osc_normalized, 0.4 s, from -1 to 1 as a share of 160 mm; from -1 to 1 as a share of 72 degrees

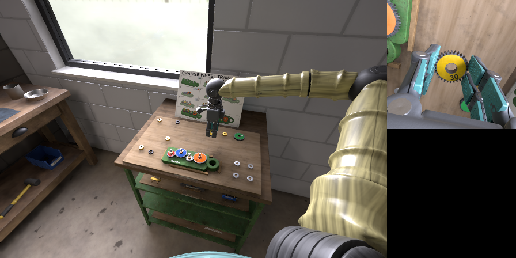R 655 -452 111, 0 0 -100, 70 -71 0, 46. Base. Head -29 40. Camera 124 -43 675, 67 -38 -64, -49 -87 0

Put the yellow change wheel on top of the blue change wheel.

[-0.015, 0.545, 0.028, 0.000, 0.000, 0.000, 0.36, 0.000, 0.000, 0.000, 0.000, 0.000]
